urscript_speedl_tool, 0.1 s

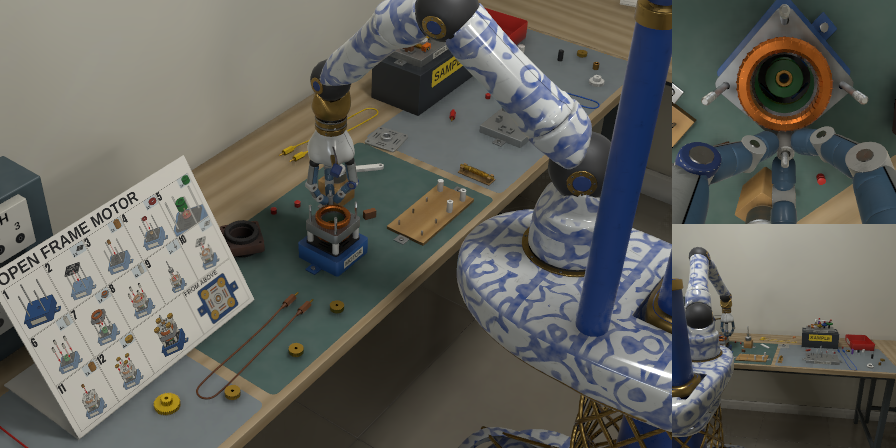R -10 1144 1567, -1 100 -2, -92 0 40, 10, tips 0 -13 146, 13 7 147, -10 6 146. Base. Camera 1257, 0 61 79, 100 0 0

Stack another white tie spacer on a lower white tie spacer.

speedl(in_tool([0.002, 0.000, -0.083, 0.00, 0.00, 0.00]), a=5)
rq_move(227)
set_thumb([0.000, -0.024, 0.004])
set_index([0.027, 0.018, 0.000])
set_middle([-0.024, 0.017, 0.003])
set_base([0.000, 0.000, 0.00])
